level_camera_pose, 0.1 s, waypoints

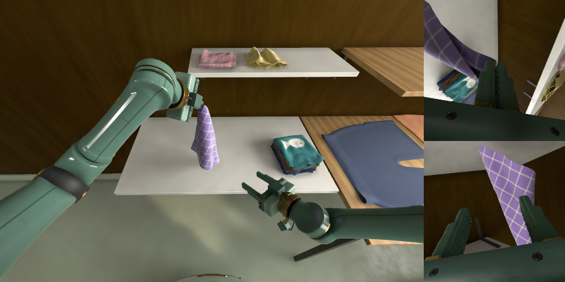R 140 517 284, -55 37 75, -80 0 -60, 60. L -41 305 426, 33 67 66, 24 -74 63, 2. Base. Head 0 48. Camera 1444, 0 74 67, 100 0 0
R535629321445537575420500440060 L490576356533567566524426563002 B500500500 E500500

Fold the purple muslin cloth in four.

L489576356533567567523426563004 E499500
